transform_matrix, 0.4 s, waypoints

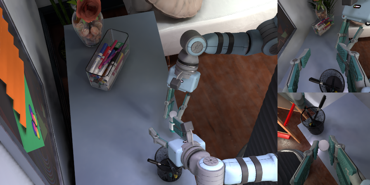R 487 -101 819, 33 46 -83, 80 -60 -1, 23. L 529 -14 892, 30 -82 -48, -95 -23 -21, 64. Camera 619 504 1894, -3 -55 -84, -99 16 -7
right matrix: 0.505 0.798 0.329 0.487 0.655 -0.602 0.456 -0.101 0.562 -0.015 -0.827 0.819; gripper: 0.023
left matrix: -0.065 -0.951 0.302 0.529 -0.522 -0.226 -0.822 -0.014 0.850 -0.211 -0.482 0.892; gripper: 0.064

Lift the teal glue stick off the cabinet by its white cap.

right matrix: 0.711 0.565 0.419 0.527 0.355 -0.803 0.479 -0.105 0.607 -0.192 -0.771 0.884; gripper: 0.000
left matrix: 0.022 -0.926 0.377 0.530 -0.461 -0.344 -0.818 -0.022 0.887 -0.156 -0.434 0.885
